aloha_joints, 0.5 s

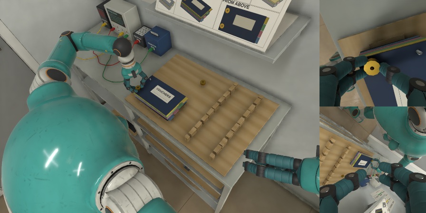R joints 2 88 58 100 -27 110 85, 287 -369 364, -14 79 -60, -65 38 66, 19, tips 0 -19 145, 12 18 146, -12 18 147. L joints 67 73 -40 136 -97 97 58, 364 222 75, 0 -1 -100, 96 -29 1, 17, tips 0 18 145, 12 -16 145, -12 -16 146. Torso joints 400. Base. Camera 94 -389 786, 30 51 -81, 72 -67 -16
[1.175, 1.281, -0.705, 2.372, -1.691, 1.693, 1.017, 0.13, 0.000, 0.018, 0.145, 0.012, -0.016, 0.145, -0.012, -0.016, 0.146, 0.037, 1.529, 1.011, 1.741, -0.478, 1.923, 1.478, 0.15, 0.000, -0.019, 0.145, 0.012, 0.018, 0.146, -0.012, 0.018, 0.147, 0.400, 0.000, 0.000, 0.000]

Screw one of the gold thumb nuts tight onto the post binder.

[1.200, 1.306, -0.750, 2.374, -1.687, 1.656, -0.128, 0.02, 0.000, 0.010, 0.143, 0.012, -0.011, 0.144, -0.012, -0.010, 0.144, 0.035, 1.528, 1.006, 1.744, -0.481, 1.921, 1.475, 0.15, 0.000, -0.020, 0.146, 0.012, 0.017, 0.146, -0.012, 0.018, 0.147, 0.401, 0.000, 0.000, 0.000]
